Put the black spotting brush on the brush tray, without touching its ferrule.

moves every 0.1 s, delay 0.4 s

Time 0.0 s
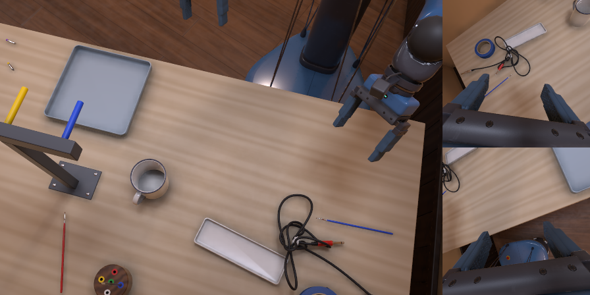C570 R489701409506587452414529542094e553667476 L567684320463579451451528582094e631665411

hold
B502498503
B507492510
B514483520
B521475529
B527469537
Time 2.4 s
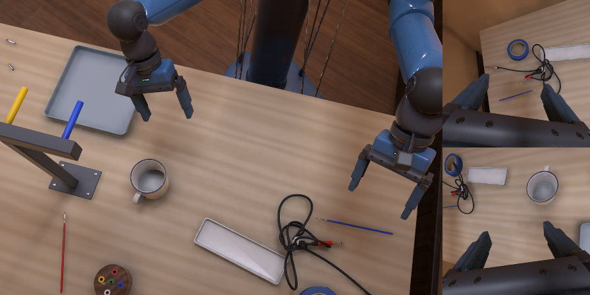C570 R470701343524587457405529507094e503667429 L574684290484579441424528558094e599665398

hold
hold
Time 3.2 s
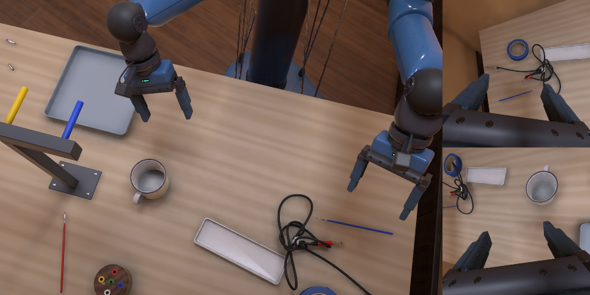C570 R469702343524587457405529507094e503668429 L573685290484579441424528558094e599665398

R500521500e500521500 L500521500e500521500
R500520500e500521500 L500520500e500521500
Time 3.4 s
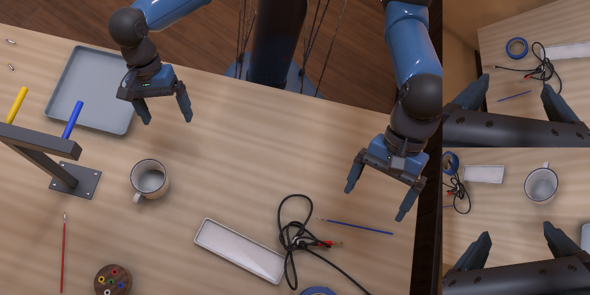C570 R469707343524587458405530507094e503671429 L573690290484579441424528558094e599669398

R500520500e500521500 L500520500e500521500
R500520500e500521500 L500520500e500521500
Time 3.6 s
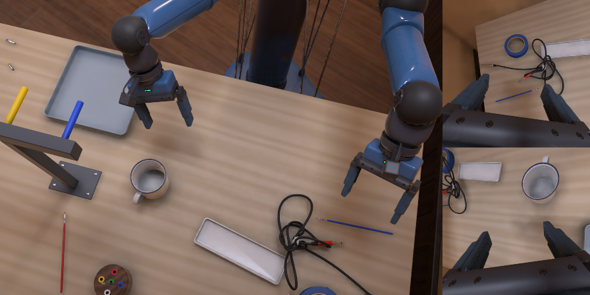C570 R469714343524587458405530507094e504678429 L573697289484579441424528558094e599676398

R500520500e500521500 L500520501e500521500
R500520500e500521500 L500520500e500521500
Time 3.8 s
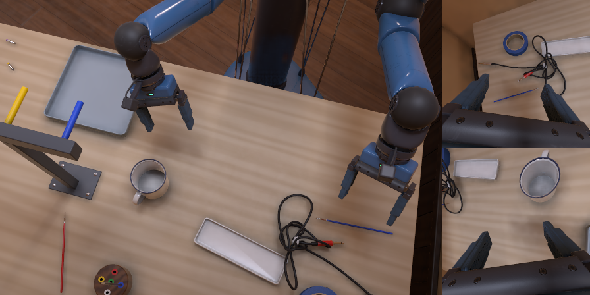C570 R469719343524587458405529507094e504683429 L573701289484579441424528558094e599680398

R500518500e500521500 L500518500e500521499
R500513500e499520499 L500513500e500519498
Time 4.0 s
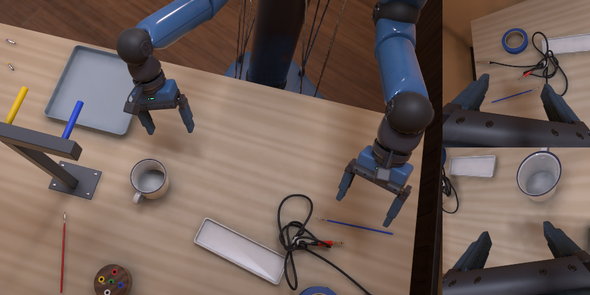C570 R469722343524587458405529507094e504685429 L573705289484579441424528558094e599683398

R500506500e499511499 L500506500e500511499
L500501500
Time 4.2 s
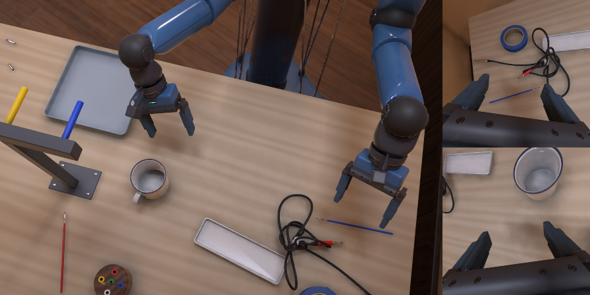C570 R469727343524587458405529507094e504690429 L573709290484579441424528558094e599687398

hold
hold
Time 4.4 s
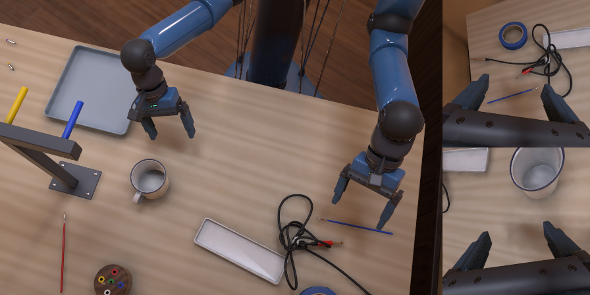C570 R469730343524587458405529507094e503694429 L573713290484579441424528558094e599692398

hold
R500498499499498502460
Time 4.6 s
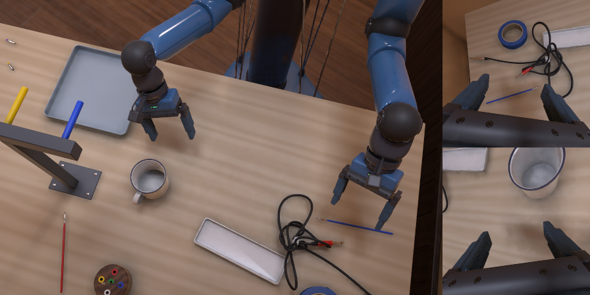C570 R469731342524587457405529507094e503698429 L573714289484579441424528558094e599695398

R500495497497494504460
R500490493495490507460
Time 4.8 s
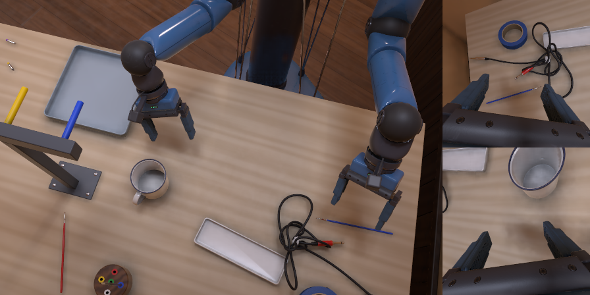C570 R469731343524587457405529507094e503697429 L573714289484579441424528558094e599695397

R499485489493486510500
R498483485491482513500
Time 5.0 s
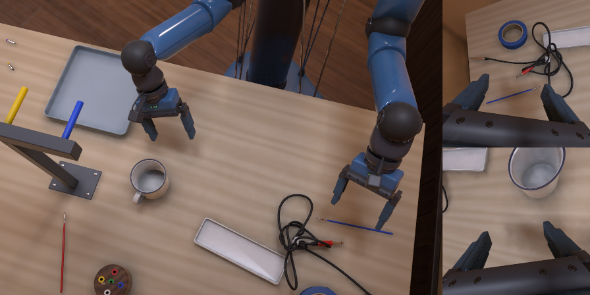C570 R469731343524587457405529506094e503697429 L573714290484579441424528558094e599695398

R497482481490479515466
R497483479490479517500
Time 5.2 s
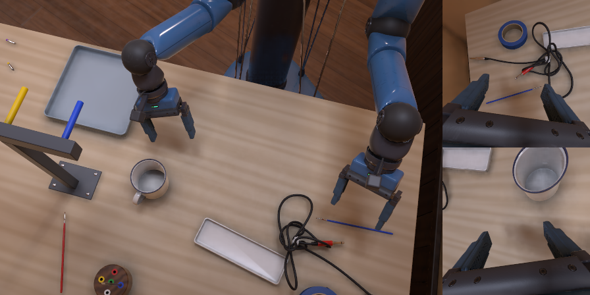C570 R469729341522587456403524498094e503697429 L573714289484579441424528558094e599695398

R497485478491479518500
R496486478492479518500
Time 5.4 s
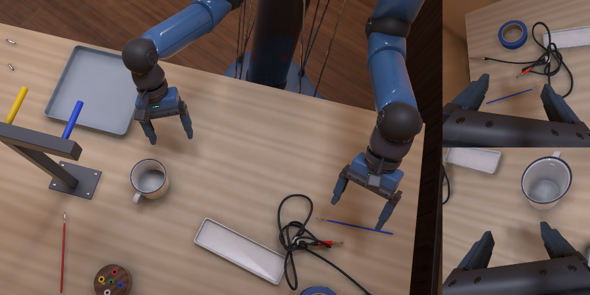C570 R469726339521586454402517487077e502697428 L573714290484579441424528558094e599695398

R495488477492480519500
R495489476493480520500
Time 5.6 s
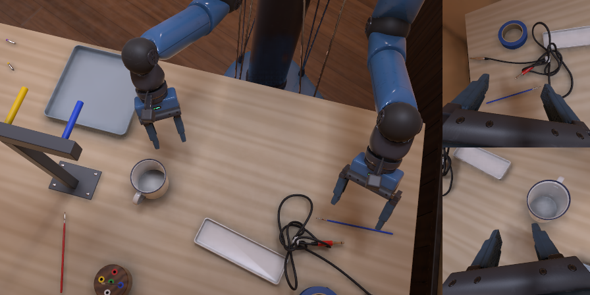C570 R468721333517585450406499467050e500698426 L573714289484579441424528558094e599695398

R494490476494480520500
R494491476494480520500
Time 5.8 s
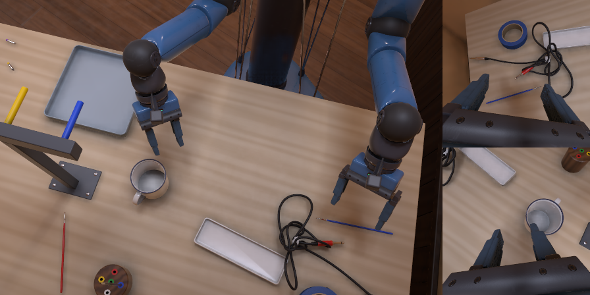C570 R467719329514584448411488456050e499698424 L573714289484579441424528558094e599695398

R494492476495481521500
R494493476496481522500
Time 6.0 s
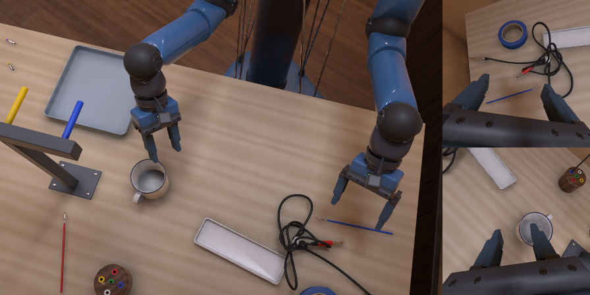C570 R466717324510583445422472444050e497698422 L573714289484579441424528558094e599695398

R494494476497481522500
R493495476498482522500
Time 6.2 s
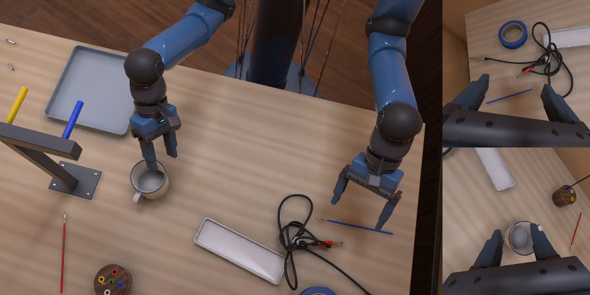C570 R465714319506581442437459434050e496698419 L573714289484579441424528558094e599695398

R493495476498482522500
R493496476499482523500
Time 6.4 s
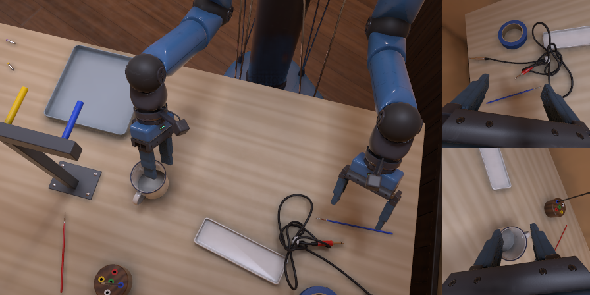C570 R463713314502580440455447428050e494698416 L573714289484579441424528558094e599695398

R493496476500483523500
R493496476501483523500
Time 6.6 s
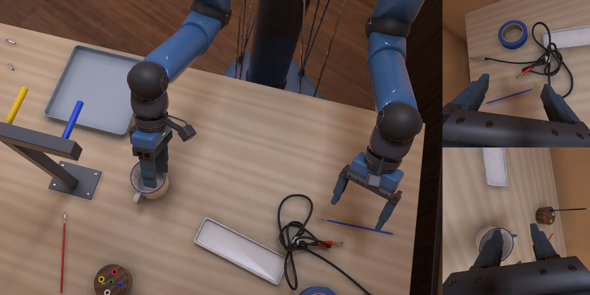C570 R462712308497579439475440424050e493697412 L573714289484579441424528558094e599695398

R493497477503483523500
R493497477504484524500
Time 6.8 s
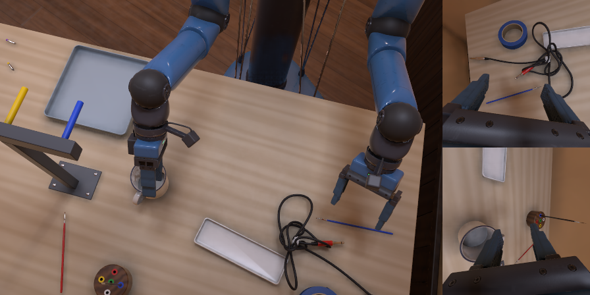C570 R461711303492577437496437423050e492697409 L573714289484579441424528558094e599695398

R492497476504484524500
R493498477505484523500
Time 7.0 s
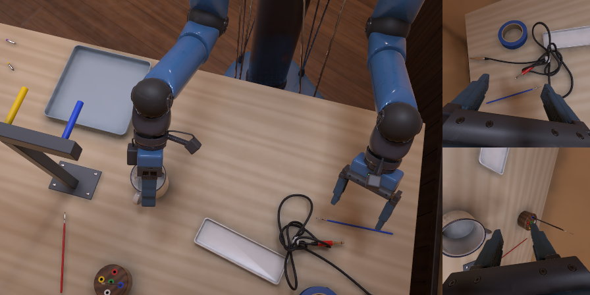C570 R458710296486575436523440424050e491696404 L573714289484579441424528558094e599695398

R493498478506484523500
R493498477507485524500
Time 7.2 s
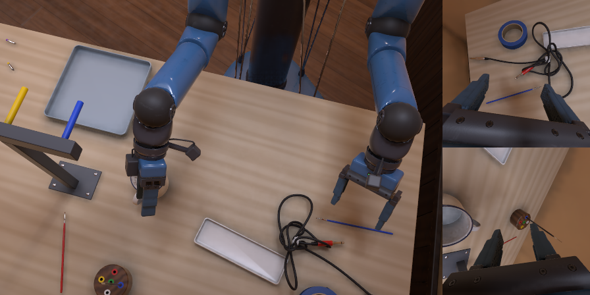C570 R457709291480574436543448426050e490695399 L573714289484579441424528558094e599695398

R493499477508486523500
R494499479508487519500
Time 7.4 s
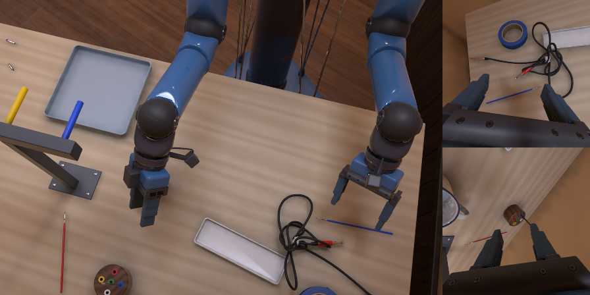C570 R456709287476573436556457430050e490695397 L573714289484579441424528558094e599695398

R494499481506490515500
R495499484503495509500
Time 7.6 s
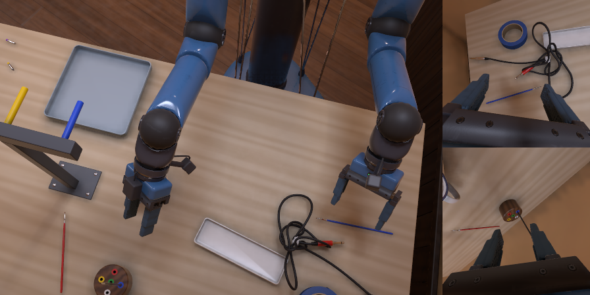C570 R454709282471572437571472435050e490693393 L573714289484579441424528558094e599695398

R497500488
R498500493
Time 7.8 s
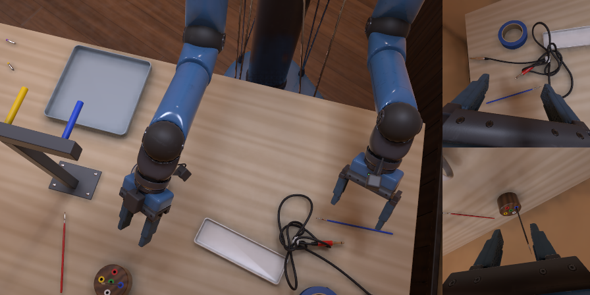C570 R453709277466570438581488442050e489692389 L573714289484579441424528558094e599695398

R499499498500500500500
hold
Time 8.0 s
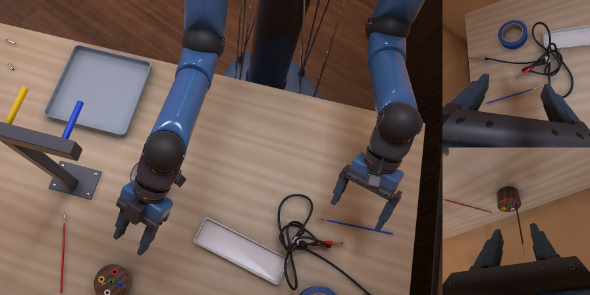C570 R451709272463569438585499447050e489690385 L573714289484579441424528558094e599695398

hold
R499504498500500500480
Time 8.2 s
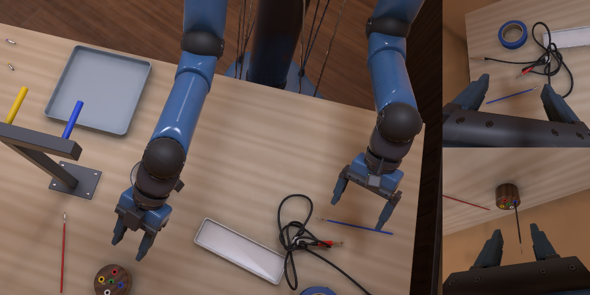C570 R451709270462569438585500448050e489689382 L573714289484579441424528558094e599695398

R497509494
R493515488500501499500
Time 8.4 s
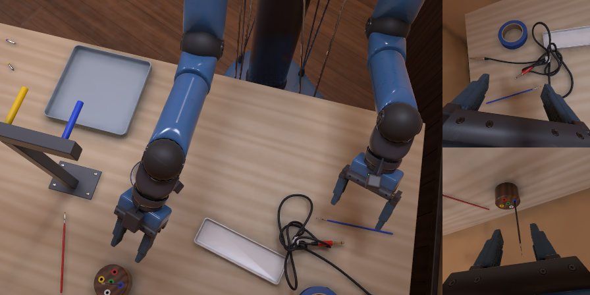C570 R450709270462569438585500448050e489689382 L573714289484579441424528558094e599695398

R490521483
R489523481499500499500
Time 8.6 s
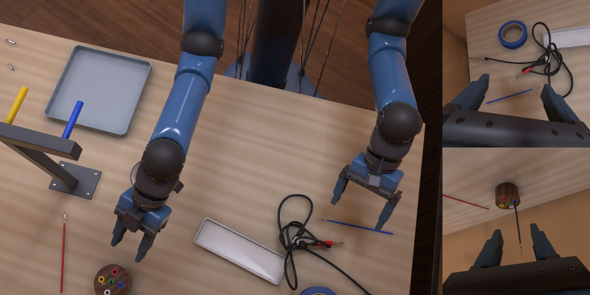C570 R450709270462569438585500448050e489689382 L573714289484579441424528558094e599695398

R489523481499500499500
R491519484
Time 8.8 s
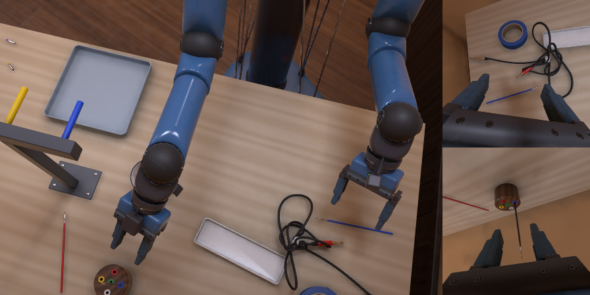C570 R449711268462569439585500448043e488688381 L573714290484579441424528558094e599695398

R492515488
R494511490
